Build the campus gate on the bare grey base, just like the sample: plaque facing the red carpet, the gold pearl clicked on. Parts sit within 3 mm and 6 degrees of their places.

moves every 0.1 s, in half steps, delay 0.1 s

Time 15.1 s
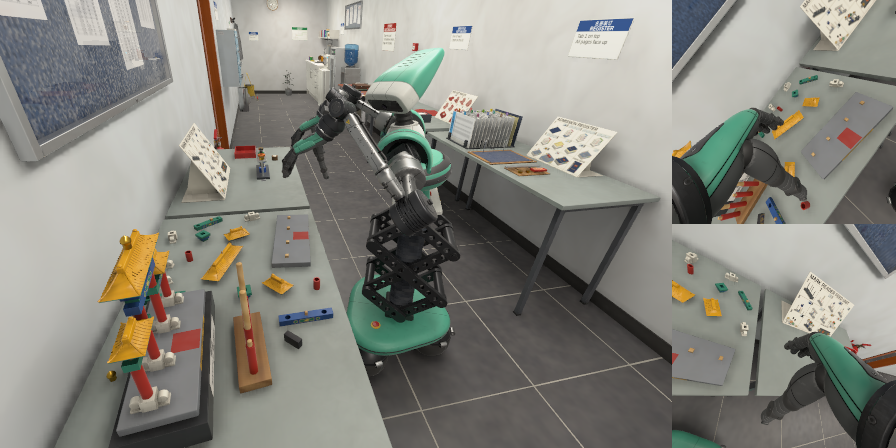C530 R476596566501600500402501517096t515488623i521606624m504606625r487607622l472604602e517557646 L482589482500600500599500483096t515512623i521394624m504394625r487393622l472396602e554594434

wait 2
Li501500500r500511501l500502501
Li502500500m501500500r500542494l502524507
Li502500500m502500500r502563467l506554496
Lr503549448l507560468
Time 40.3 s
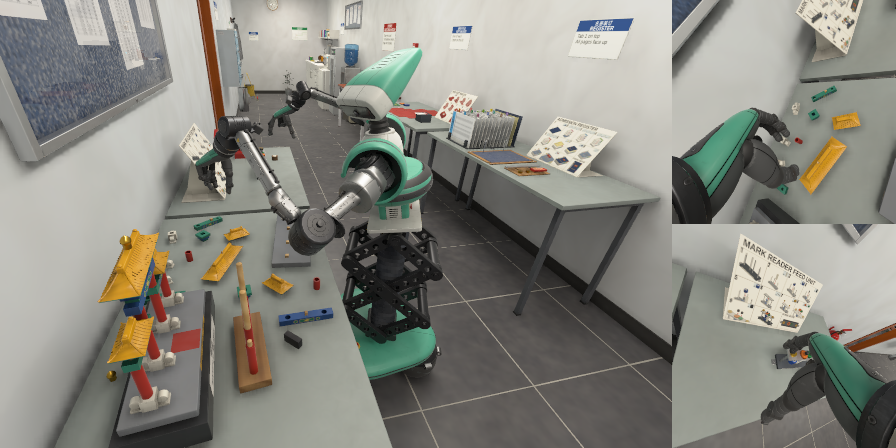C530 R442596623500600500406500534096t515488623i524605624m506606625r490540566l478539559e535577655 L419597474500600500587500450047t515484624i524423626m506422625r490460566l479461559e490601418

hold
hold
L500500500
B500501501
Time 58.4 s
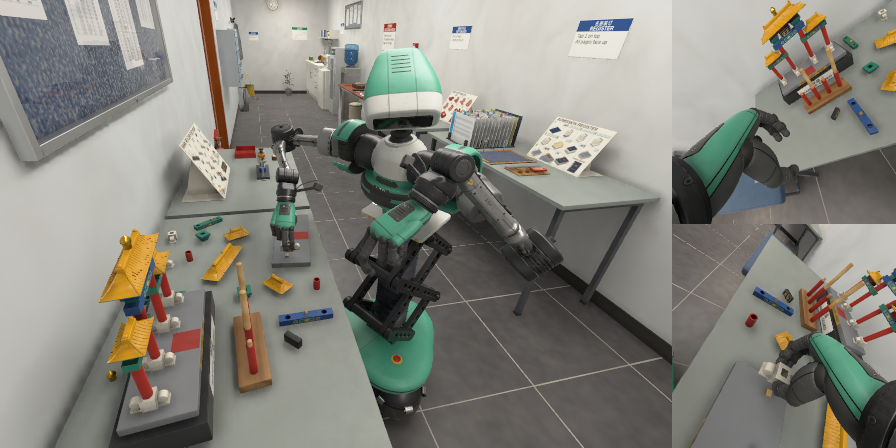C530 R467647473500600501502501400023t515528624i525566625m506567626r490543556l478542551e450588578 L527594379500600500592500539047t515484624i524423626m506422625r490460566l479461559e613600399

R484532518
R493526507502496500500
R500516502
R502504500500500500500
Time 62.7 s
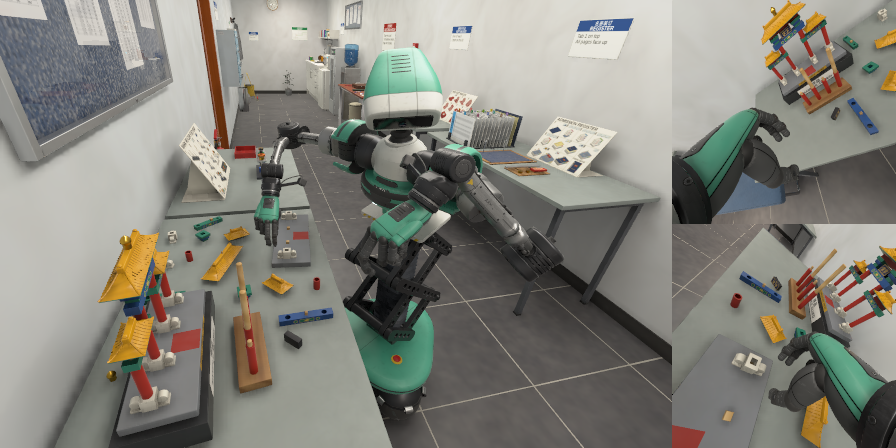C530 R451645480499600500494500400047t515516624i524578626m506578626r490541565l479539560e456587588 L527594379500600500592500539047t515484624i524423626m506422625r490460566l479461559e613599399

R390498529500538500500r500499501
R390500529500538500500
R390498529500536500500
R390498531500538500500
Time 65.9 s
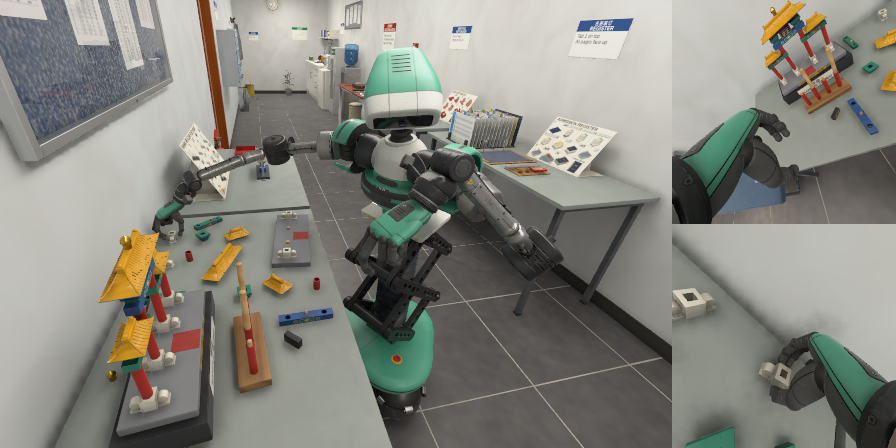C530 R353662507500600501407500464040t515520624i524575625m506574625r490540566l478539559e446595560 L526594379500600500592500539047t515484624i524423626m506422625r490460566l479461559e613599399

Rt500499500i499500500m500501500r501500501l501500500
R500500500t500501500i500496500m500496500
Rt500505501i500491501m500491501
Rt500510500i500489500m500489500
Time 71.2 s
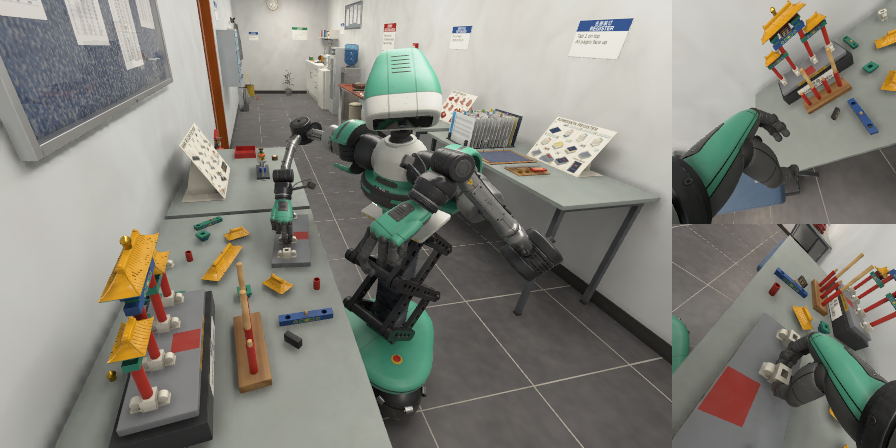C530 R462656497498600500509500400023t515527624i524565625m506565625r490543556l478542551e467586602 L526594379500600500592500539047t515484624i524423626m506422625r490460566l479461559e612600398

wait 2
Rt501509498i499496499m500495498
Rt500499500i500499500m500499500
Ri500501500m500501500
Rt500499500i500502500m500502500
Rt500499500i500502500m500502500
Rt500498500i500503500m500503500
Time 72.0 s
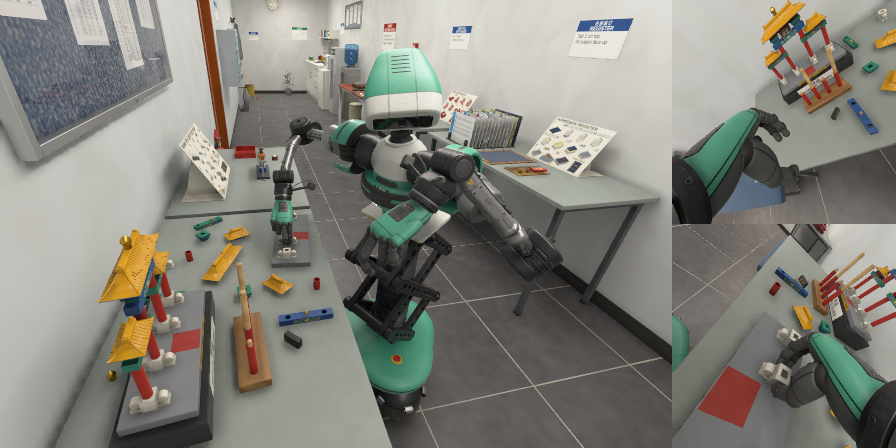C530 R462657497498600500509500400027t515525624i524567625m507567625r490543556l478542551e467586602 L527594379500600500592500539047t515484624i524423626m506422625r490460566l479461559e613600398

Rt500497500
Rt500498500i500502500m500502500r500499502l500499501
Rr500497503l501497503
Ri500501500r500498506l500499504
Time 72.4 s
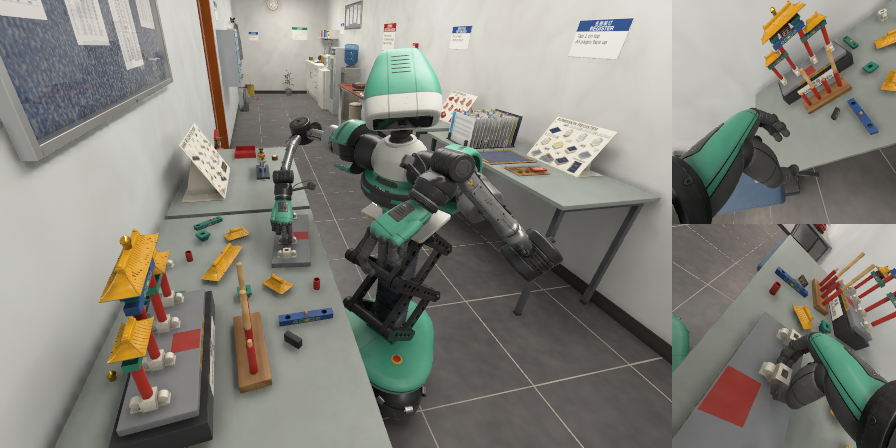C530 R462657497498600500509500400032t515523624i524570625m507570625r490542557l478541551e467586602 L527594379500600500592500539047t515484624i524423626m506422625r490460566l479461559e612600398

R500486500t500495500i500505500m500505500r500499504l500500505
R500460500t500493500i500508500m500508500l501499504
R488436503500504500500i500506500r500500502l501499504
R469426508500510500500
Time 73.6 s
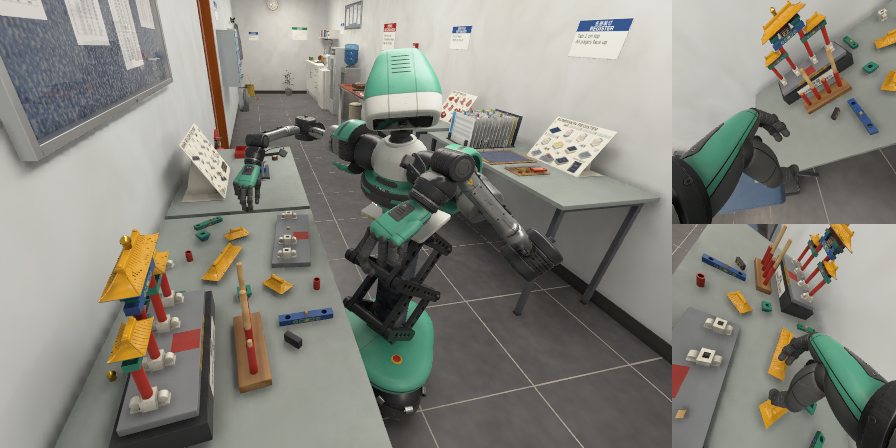C530 R430626505500600500476500403047t515516624i524578625m507578626r490540566l479539560e470584605 L527594379500600500592500539047t515484624i524423626m506422625r490460566l479461559e613600398

R407448521500528500500
R415452520500526500500
R425456517500522500500
R438464515500518500500
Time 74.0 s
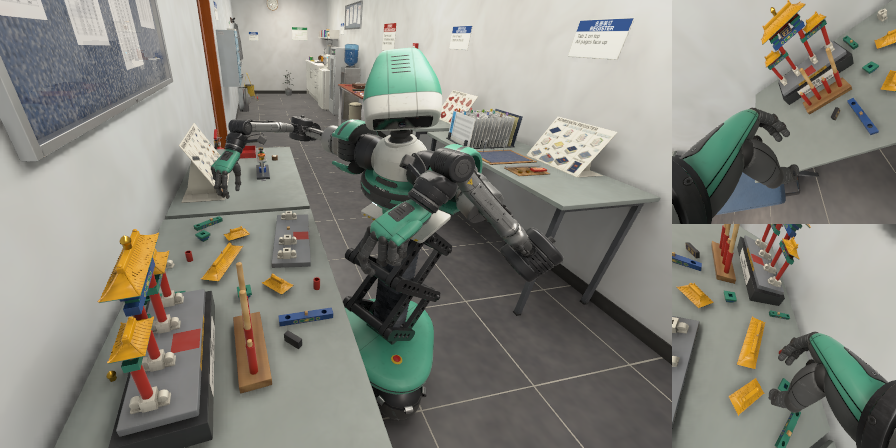C530 R412616509501600500458500409047t515516624i524578625m507578626r490540566l479539560e466583601 L526594379500600500592500539047t515484624i524423626m506422625r490460566l479461559e613600398

R459476509500512500500
R481488504502506502500
hold
hold
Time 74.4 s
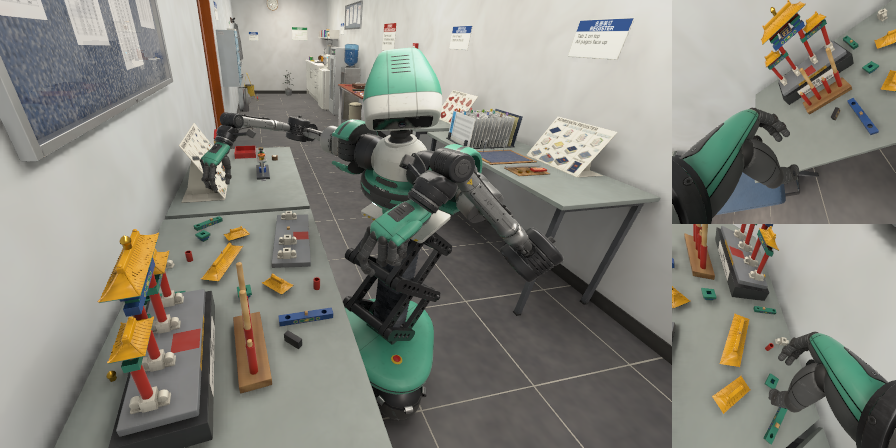C530 R404612511501600501451501413047t515516624i524578625m507578626r490540566l479539560e463583598 L526594379500600500592500539047t515484624i524423626m506422625r490460566l479461559e613600398

R500500500500500500500
hold
hold
B500500503
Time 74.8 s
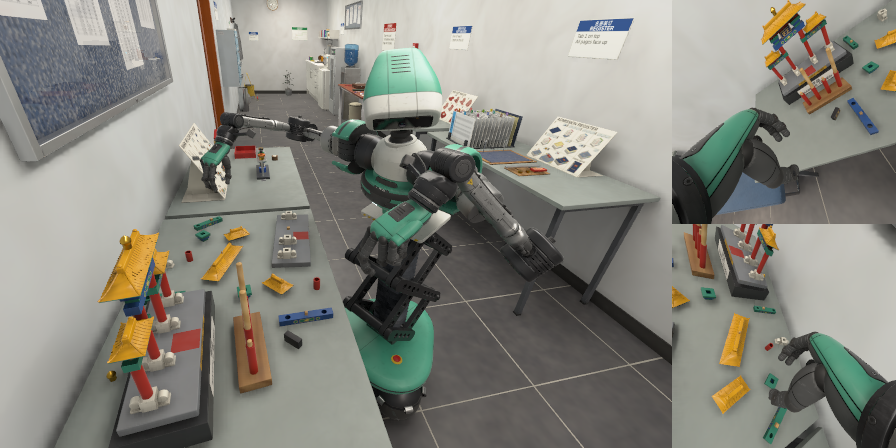C530 R404612511501600501451501413047t515516624i524578625m507578626r490540566l479539560e463583598 L526594379500600500592500539047t515484624i524423626m506422625r490460566l479461559e613600398

B500500513
B500500529
B500500544
B500500556
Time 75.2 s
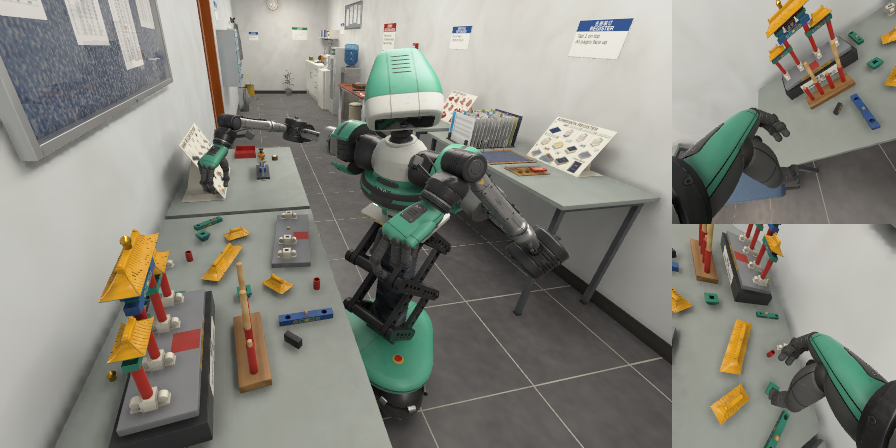C530 R405612502501600501456501410047t515516624i524578625m507578626r490540566l479539560e460583594 L534594377500600500590500544047t515484624i524423626m506422625r490460566l479461559e617600400

B500500566
B500500574
B501500577
B501500577
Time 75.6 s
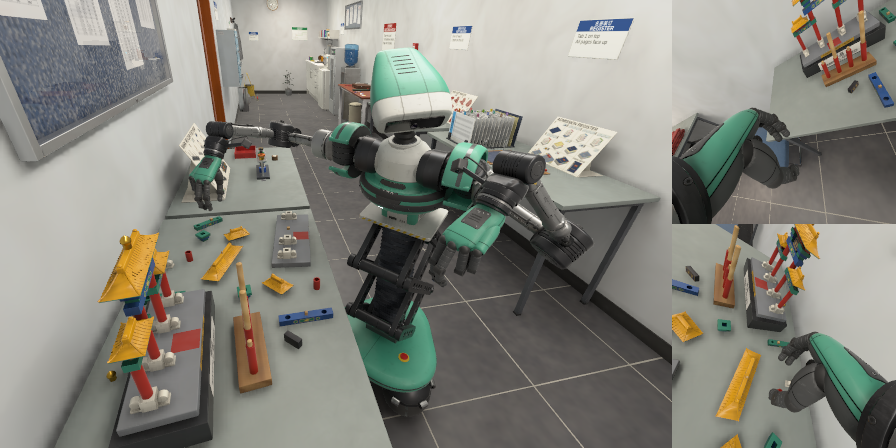C530 R411612472500600501474501403047t515516624i524578625m507578626r490540566l479539560e449583574 L562594373500600500580500560047t515484624i524423626m506422625r490460566l479461559e637600411

B500500574
B500500567
B500500556
B500500543
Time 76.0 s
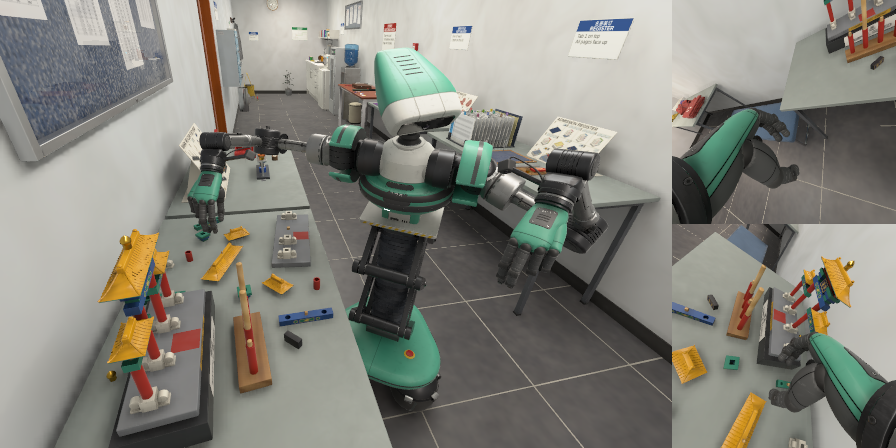C530 R424612441500600501494501400047t515516624i524578625m507578626r490540566l479539560e440583548 L591594375500600500566500575047t515484624i524423626m506422625r490460566l479461559e658600428

B500500528
B500500513
hold
hold
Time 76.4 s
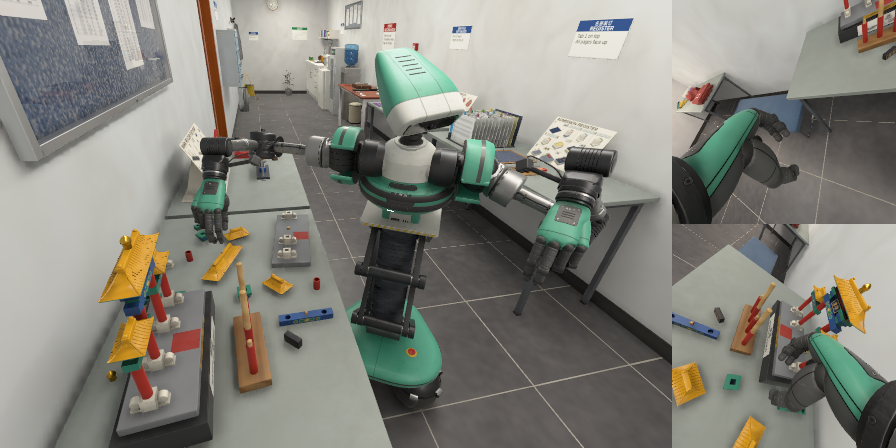C530 R429612432500600501501501400047t515516624i524578625m507578626r490540566l479539560e438583536 L601594377500600500561500579047t515484624i524423626m506422625r490460566l479461559e666600436

hold
hold
L500502500
R500512500e500510498 L500512498e498514496
R500528498e498526496 L500528498e497532492
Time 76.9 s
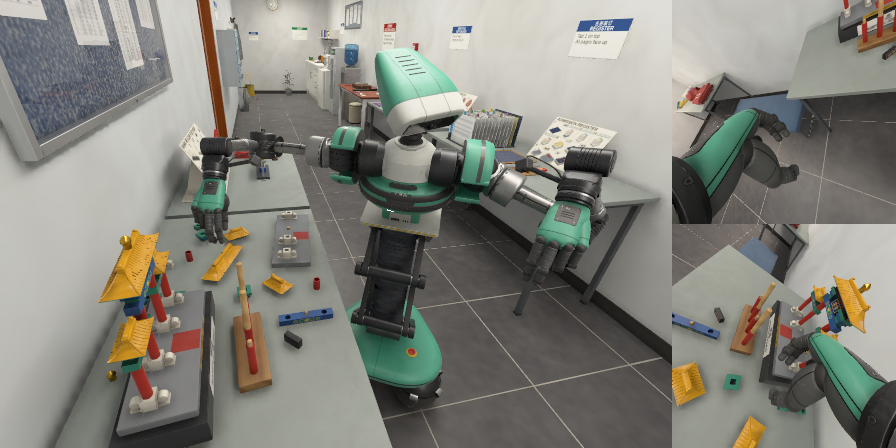C530 R429612432500600501501501400047t515516624i524578625m507578626r490540566l479539560e438583536 L601594377500600500561500579047t515484624i524423626m506422625r490460566l479461559e666600436

R498548498502500500500e498540496 L498546498502500500500e495552487
R498556496e498542498 L498556496e499558490
R500558498e500540500 L498558498e501556492
R500548500e500538500 L500548500e501552490
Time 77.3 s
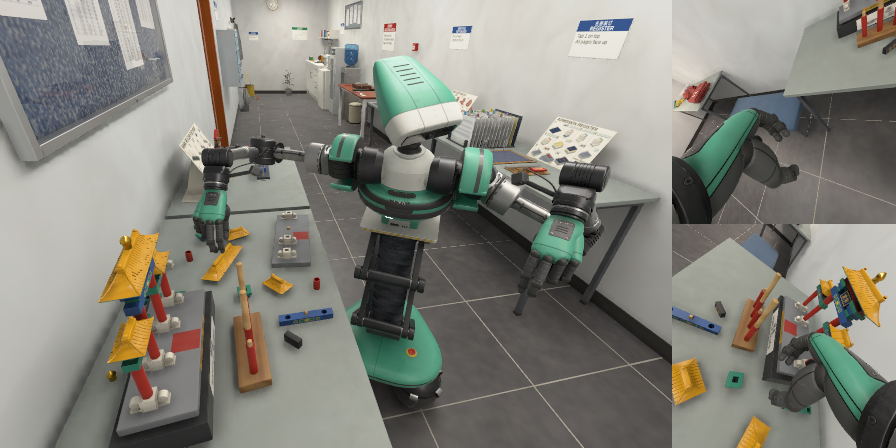C530 R429621431500600502501502400047t515516624i524578625m507578626r490540566l479539560e437590536 L600603376500600501561499579047t515484624i524423626m506422625r490460566l479461559e665609435

R500540502500500498500e500536500 L500540502500500500500e500550486
R500540502e502534500 L500540502e498550484
R502540500500500500500e504534502 L502540500e498552484
R502532502e505530505 L502532502e498550482
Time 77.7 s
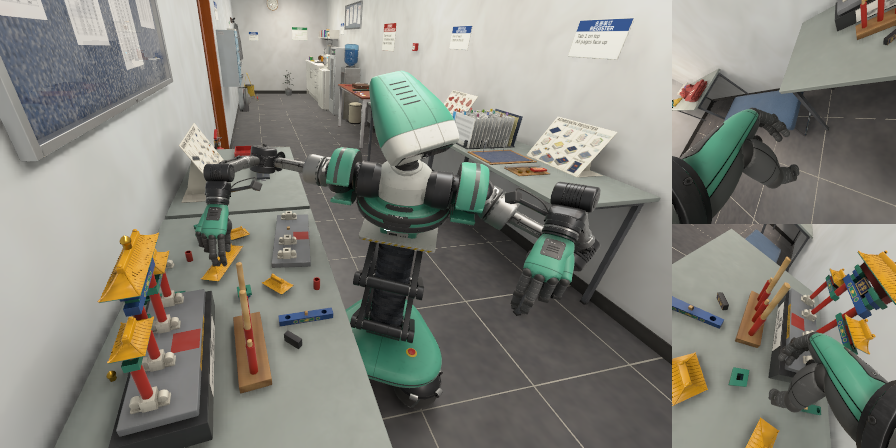C530 R429631432501600502501502400047t515516624i524578625m507578626r490540566l479539560e438597536 L600613376500600501561499579047t515484624i524423626m506422625r490460566l479461559e666620433

R502518504498500500500e505524505 L502520504498500500500e496542479
R502502504498500500500e505508505 L501502506
Re504496504
hold
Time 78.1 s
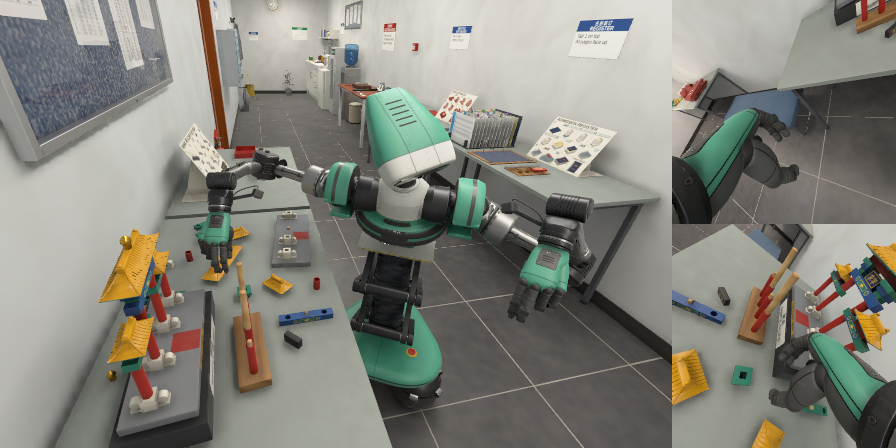C530 R429635432500600501501501400047t515516624i524578625m507578626r490540566l479539560e439602537 L600618376500600500561500580047t515484624i524423626m506422625r490460566l479461559e665628429

hold
hold
R477506509
R451508522
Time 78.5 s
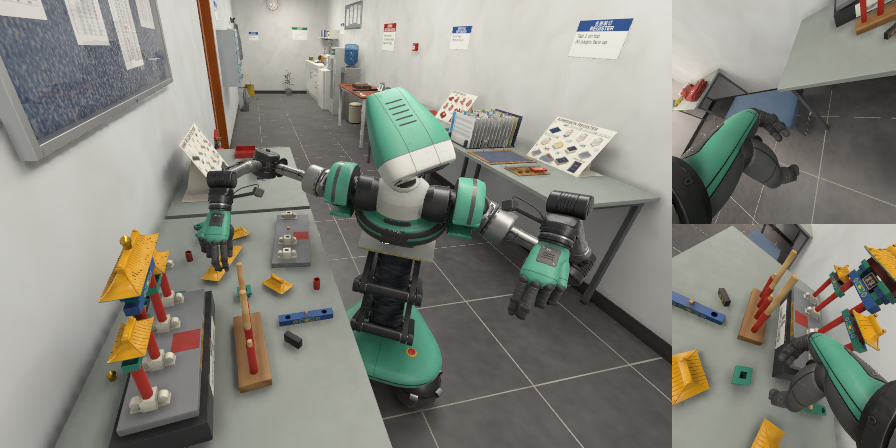C530 R429634432500600501501501400047t515516624i524578625m507578626r490540566l479539560e439601537 L601617377500600500561500579047t515484624i524423626m506422625r490460566l479461559e665627429

R429510536
R416514542
R408516548
R404514547
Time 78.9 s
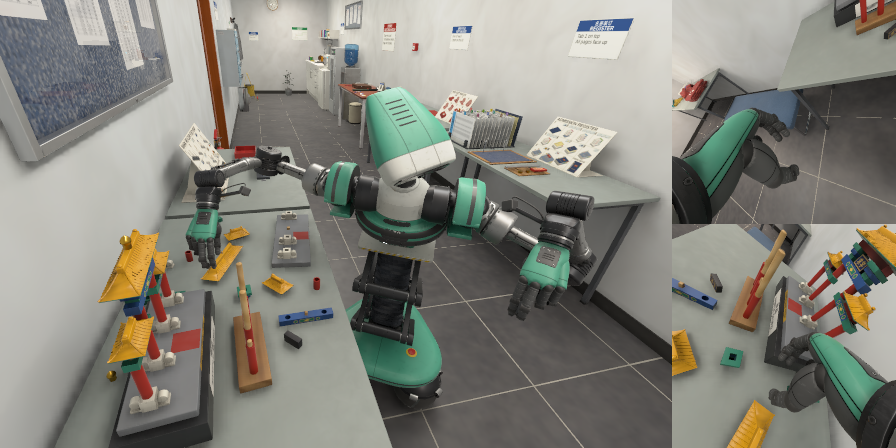C530 R417636438500600501501501400047t515516624i524578625m507578626r490540566l479539560e441599541 L601617377500600500561500579047t515484624i524423626m506422625r490460566l479461559e665627429

R404514547
R406514547
R406516547
R406516547
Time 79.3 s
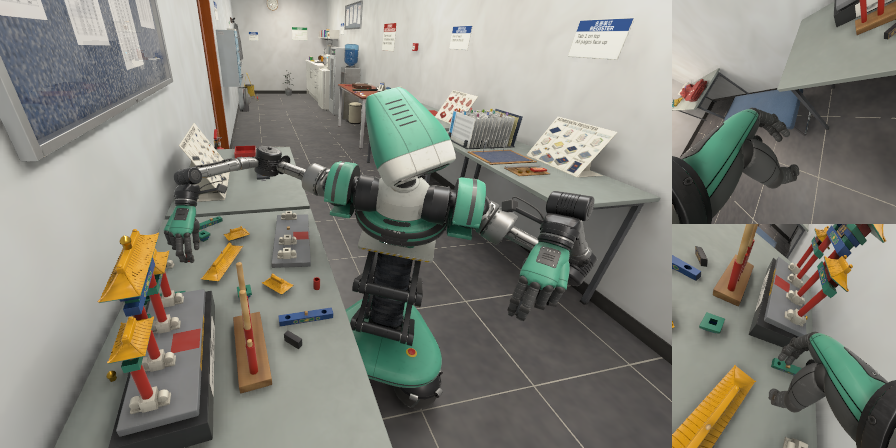C530 R397639448501600501501501400047t515516624i524578625m507578626r490540566l479539560e440600541 L601617377500600500561500579047t515484624i524423626m506422625r490460566l479461559e665627429

R404514547
R404514547
R410520544
R421526539
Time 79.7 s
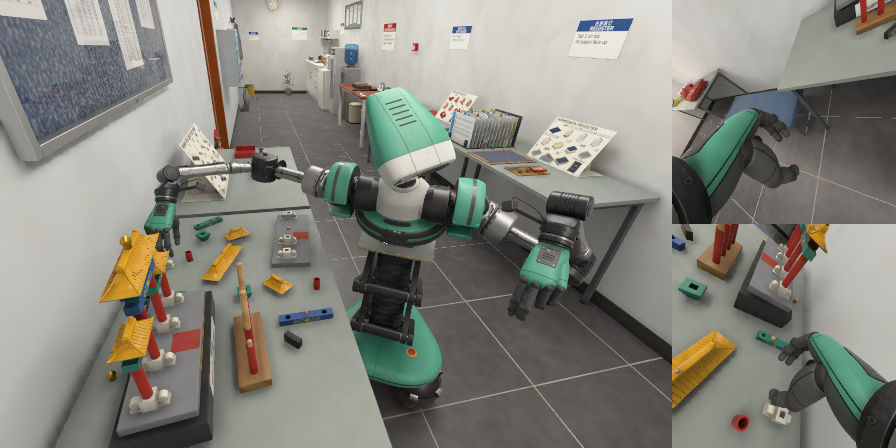C530 R378642458501600500501500400047t515516624i524578625m507578626r490540566l479539560e437605535 L601617377500600500561500579047t515484624i524423626m506422625r490460566l479461559e665627429

R438534531
R455538523
R475538511
R489530505
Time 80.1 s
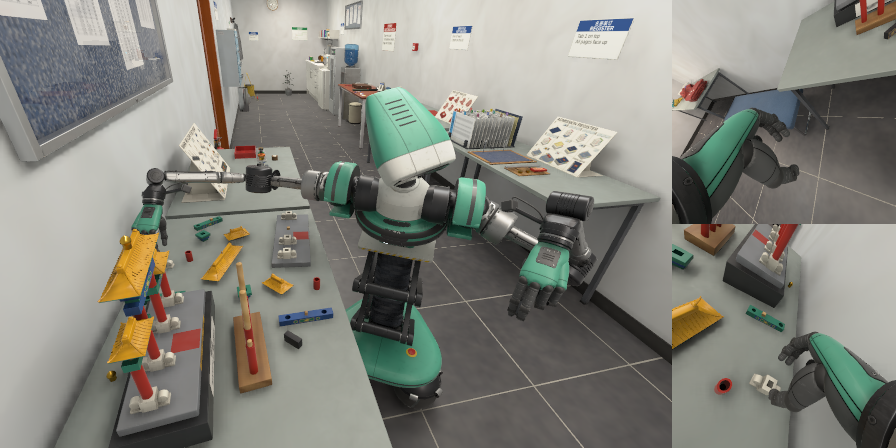C530 R365649465501600500501500400047t515516624i524578625m507578626r490540566l479539560e434612525 L600617377500600500561500579047t515484624i524423626m506422625r490460566l479461559e665627429

R498518502
hold
hold
hold
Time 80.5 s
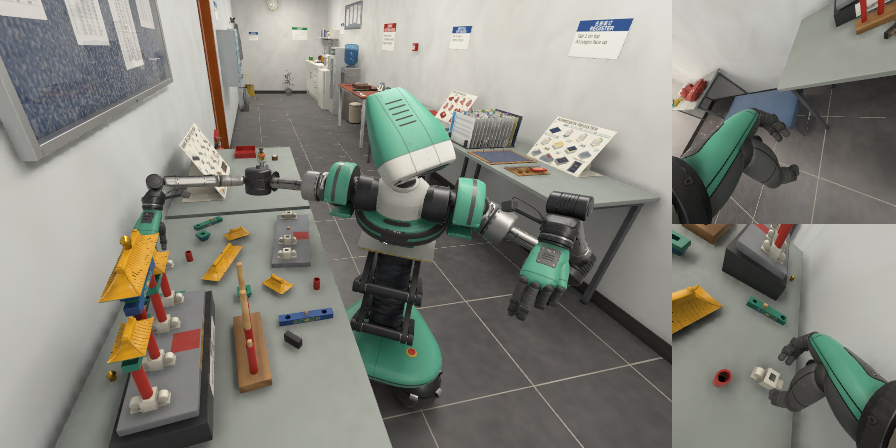C530 R363653466501600501501501400047t515516624i524578625m507578626r490540566l479539560e434613524 L601617377500600500561500579047t515484624i524423626m506422625r490460566l479461559e665627429

hold
hold
R502500498
hold
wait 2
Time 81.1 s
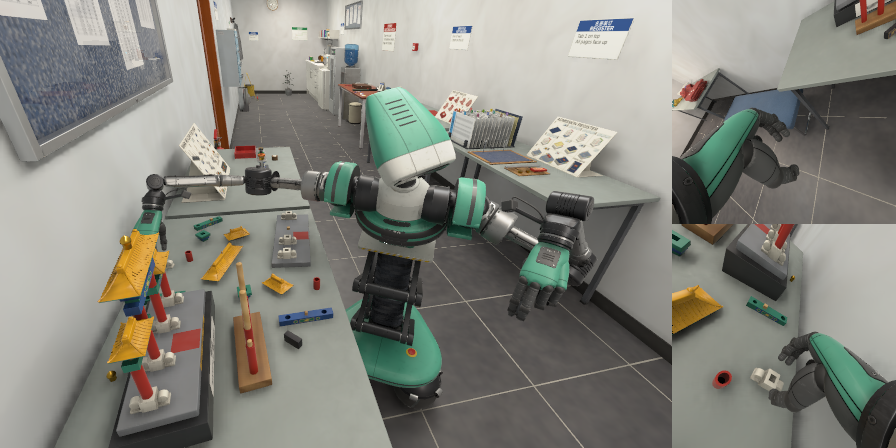C530 R363653465500600501501501400047t515516624i524578625m507578626r490540566l479539560e434613524 L600617377500600500561500579047t515484624i524423626m506422625r490460566l479461559e665627429

R500514502
R500530504
R500538504
R500534502t500503500i500497500m500497500
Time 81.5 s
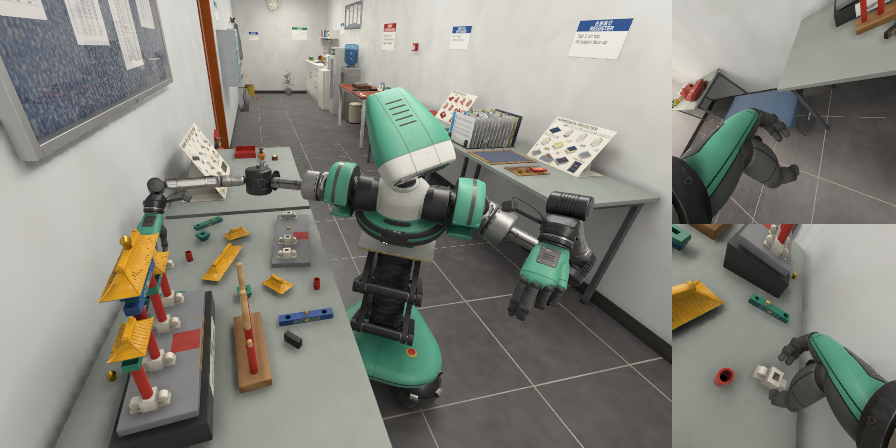C530 R363657466500600501501501400047t515516624i524578625m507578626r490540566l479539560e434613525 L601617377500600500561500579047t515484624i524423626m506422625r490460566l479461559e665627429

R502526500i500498500m500498500
R502516500t501509499i500495499m499495499r500500498l500500499
R500508500t500501500i500499500m500499500r499500500l501500500
Rt500506499i500496499m500496499r500500499l500500499
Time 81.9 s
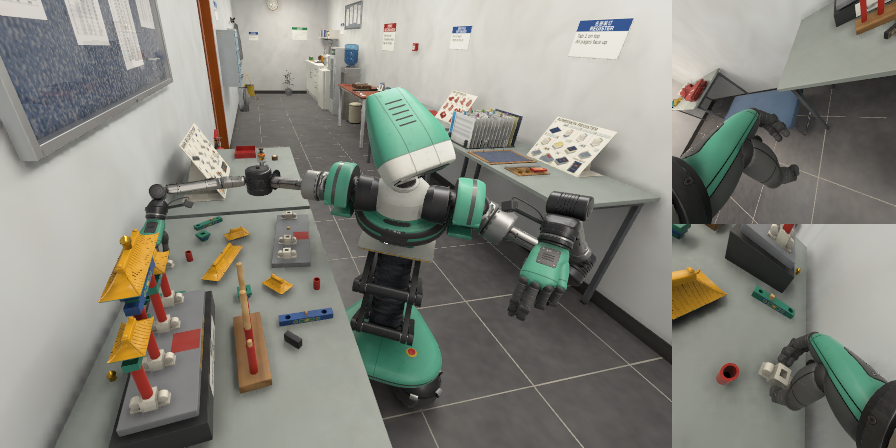C530 R364662466500600501501501400038t516521624i524574625m506574625r490540565l479539559e434613526 L600617377500600500561500579047t515484624i524423626m506422625r490460566l479461559e665627429

Rt499498500i500501500m500500501r500500501l500500501
Rt500500501i500498500m500498500
Rt500505501i500494501m500493500
Rt500511501i500489501m500488500
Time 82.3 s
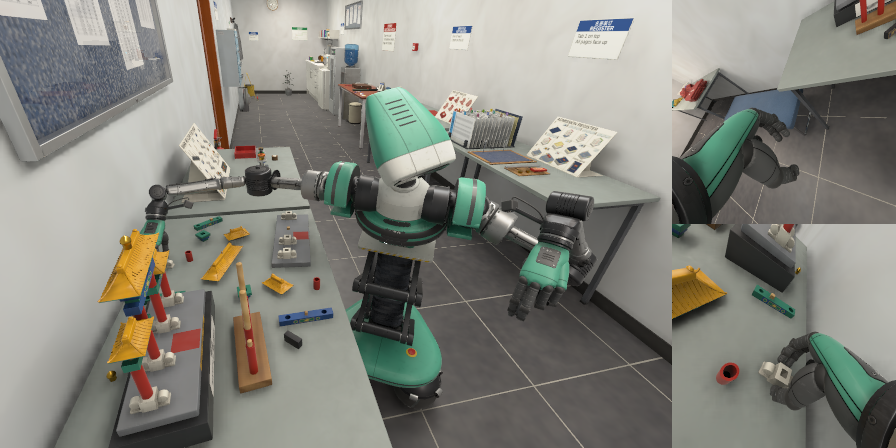C530 R363662466500600501501501400036t515521624i524572625m506573625r490540566l479539560e434613526 L600617377500600500561500579047t515484624i524423626m506422625r490460566l479461559e665627429

Rt500506500i500494500m500495500
Rt500507498m500498499r500500499l500500499
Rt501514495i499496497m500495497r500500497l500500497
Rt502520493i498492497m499492496l501500497
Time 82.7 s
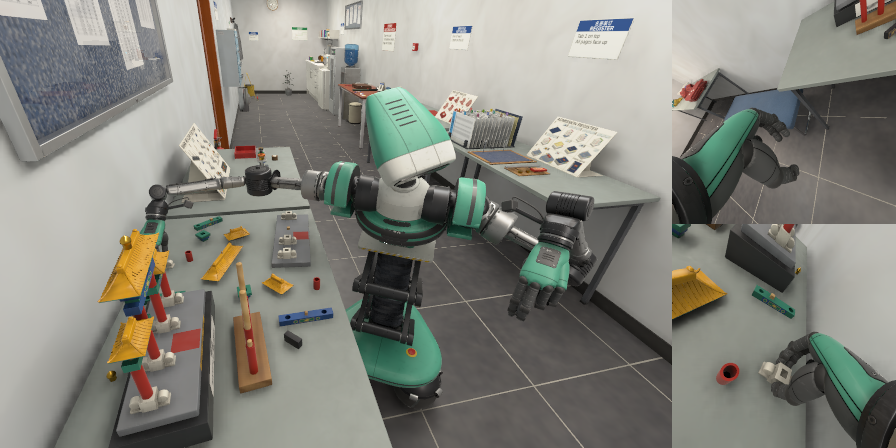C530 R364662466500600501501501400025t515527625i524567626m506567625r490540565l478539559e434613526 L600617377500600500561500579047t515484624i524423626m506422625r490460566l479461559e665627429

Rt502518495m499491497r500500497
Ri499491498r500500497l501501498
Ri499490498m500491497r500500497l501500498
Rt501517495r500500497l500500498
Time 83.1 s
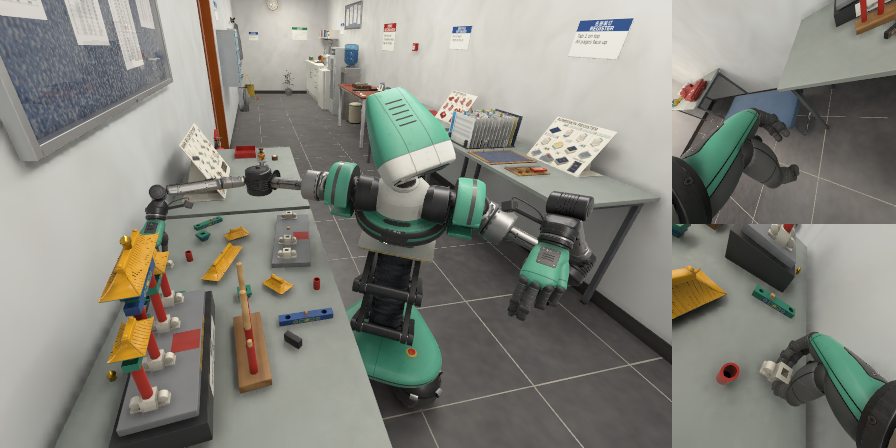C530 R364662466500600501501501400023t515529624i523567625m506566625r490540561l479540556e434613526 L600617377500600500561500579047t515484624i524423626m506422625r490460566l479461559e665627429

R502494500r500500497l500500498
R506474499498498500500
R516452498498496500500r500501498l500501498
R541438493500486500500
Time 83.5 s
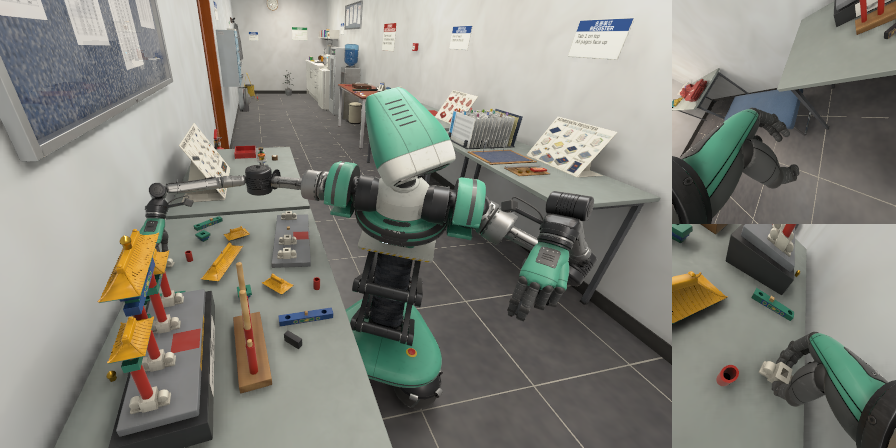C530 R364661466501600501501501400023t515528624i523566625m506566625r491540559l479540554e434613526 L600617377500600500561500579047t515484624i524423626m506422625r490460566l479461559e665627429

R568436486500476500500
R589446482500468500500r499501499l500501499
R601454480500466500500
R607460478500464498500
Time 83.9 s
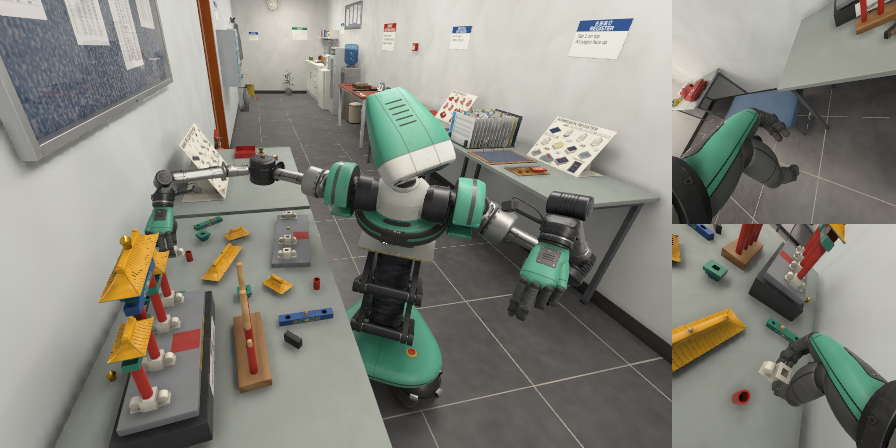C530 R378648462500600501519501402023t515528624i523566625m506566625r490541557l478541552e437605533 L601617377500600500561500579047t515484624i524423626m506422625r490460566l479461559e665627429

R607462478500464498500r500501499l500500499
R608464476498464498500e511488523
R609466477498464498500e506498517
R610470473500464498500e505498511
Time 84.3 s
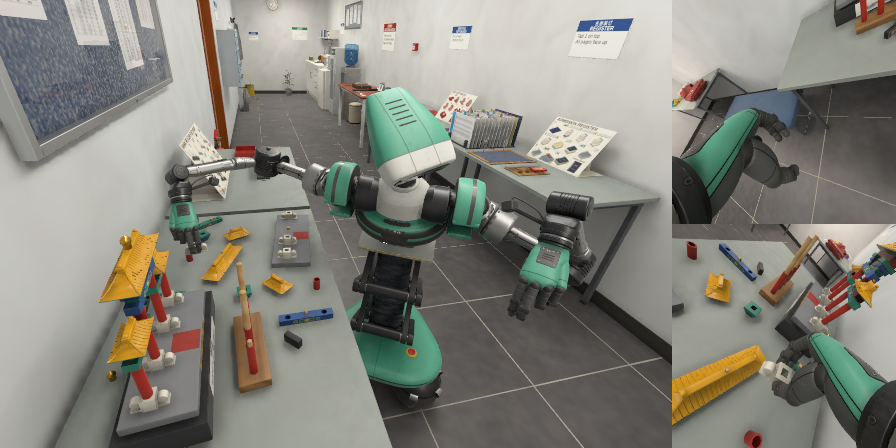C530 R400640457500600500542500409023t515528624i523566625m506566625r490542556l478542551e440600540 L600617377500600500561500579047t515484624i524423626m506422625r490460566l479461559e665627429

R608474469500464498500
R609480465500462498500
R609486461498462498500
R608492458500464500500
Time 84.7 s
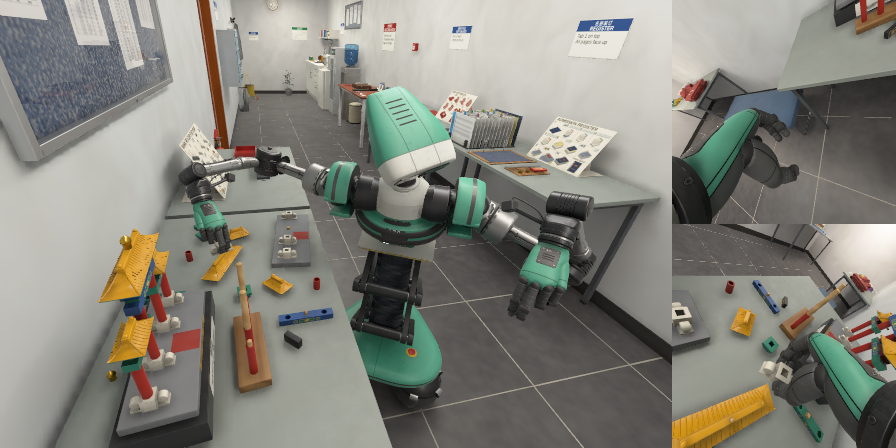C530 R422635451500600501564501423023t515528624i523566625m506566625r490542556l478542551e440600541 L601617377500600500561500579047t515484624i524423626m506422625r490460566l479461559e665627430

R606496456500464500500
R606498456500464498500
R604500454498466498500
R600500457498468498500
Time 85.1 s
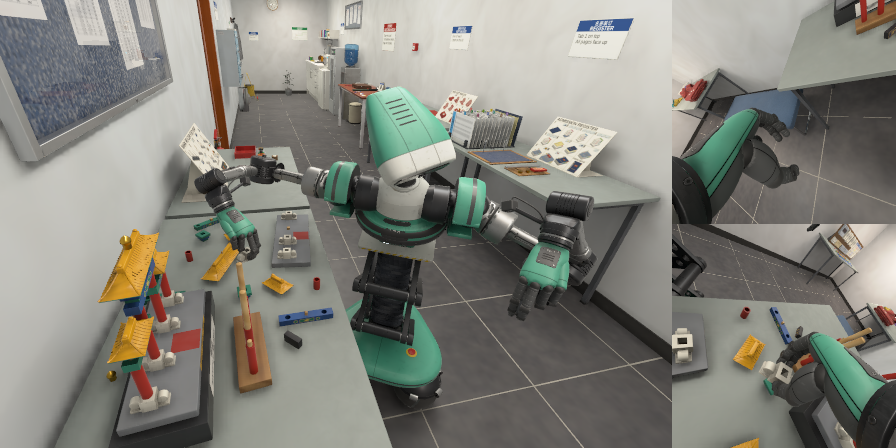C530 R444635442500600501582501442023t515528624i523566625m506566625r490542556l478542551e437605533 L601617377500600500561500579047t515484624i524423626m506422625r490460566l479461559e665627430

R591498462498470500500
R576498469500474500500
R559498475500480500500
R534498486500488498500
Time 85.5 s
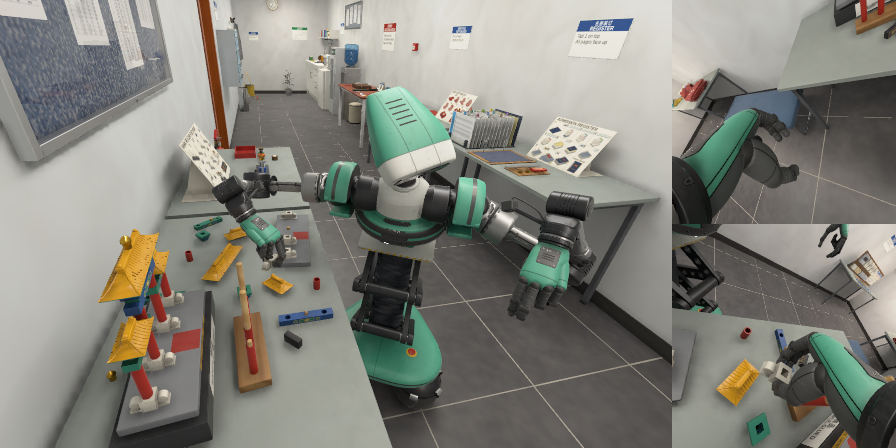C530 R461635434500600500591500459023t515528624i523566625m506566625r490542556l478542551e433615519 L601617377500600500561500579047t515484624i524423626m506422625r490460566l479461559e665627430

hold
hold
hold
hold
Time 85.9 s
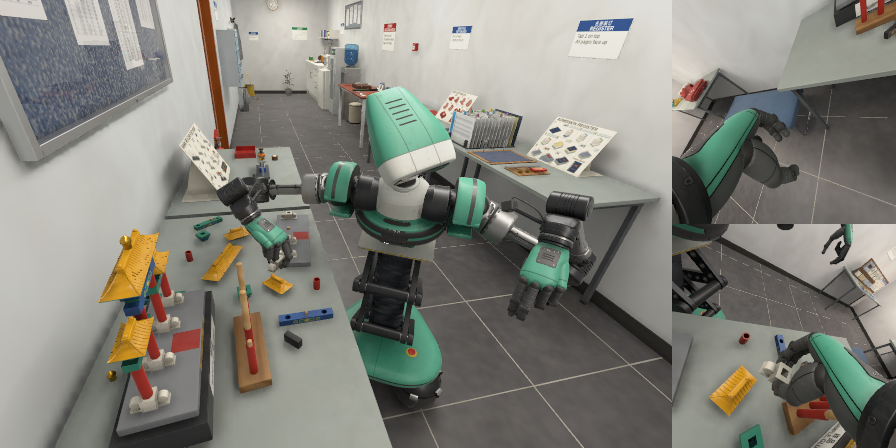C530 R464634433500600500593500463023t515528624i523566625m506566625r490542556l478542551e433617515 L600617377500600500561500579047t515484624i524423626m506422625r490460566l479461559e665627430

hold
R500496500 L502494502
R502484502e502490500 L502482502e502486504
R502468502498500502500e504480500 L502468504498500502500e501470510
R502454504e506468501 L502454504e502452514
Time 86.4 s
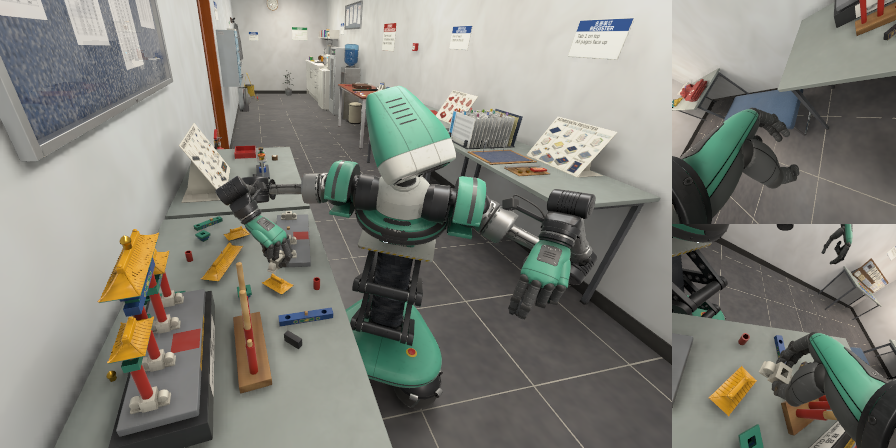C530 R464632433501600500593500463023t515528624i523566625m506566625r490542556l478542551e433617515 L601615377500600500561500579047t515484624i524423626m506422625r490460566l479461559e665626430

R502446504e509472493 L502446504e497448510
R500442502e509470489 L502442502e495444507
R498448500e509468493 L500448500e497446510
R500456500e509466495 L500458500e499452512
